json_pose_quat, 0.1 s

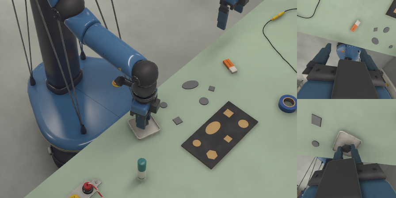R 561 -264 38, 0 0 -100, 26 -97 0, 29. L 583 163 181, 0 0 -100, 0 -100 0, 94. Camera 1101 -971 1295, -36 49 -79, 79 62 2
{"right": {"position": [0.561, -0.264, 0.038], "rotation": [0.000, 0.992, 0.129, -0.001], "gripper": 0.029}, "left": {"position": [0.583, 0.163, 0.181], "rotation": [0.000, 1.000, 0.001, 0.000], "gripper": 0.094}}

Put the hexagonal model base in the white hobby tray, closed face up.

{"right": {"position": [0.561, -0.264, 0.028], "rotation": [-0.001, 0.992, 0.129, -0.001], "gripper": 0.023}, "left": {"position": [0.583, 0.162, 0.181]}}
